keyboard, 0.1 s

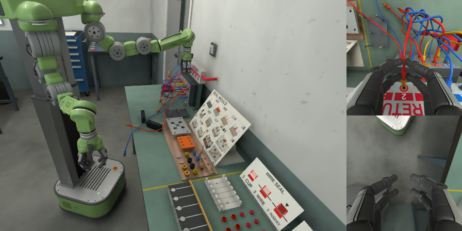R -294 633 606, 0 100 0, 94 0 35, 27, tips 18 -21 147, 18 21 146, -18 22 146, -18 -21 146. L 117 488 1413, 1 100 0, -27 1 96, 2, tips 19 8 148, 18 -10 148, -18 -12 145, -18 10 145. Base. Camera 756, 3 52 85, 100 -6 0

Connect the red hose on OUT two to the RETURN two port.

R> x1 L> d3 f1 w1 x2
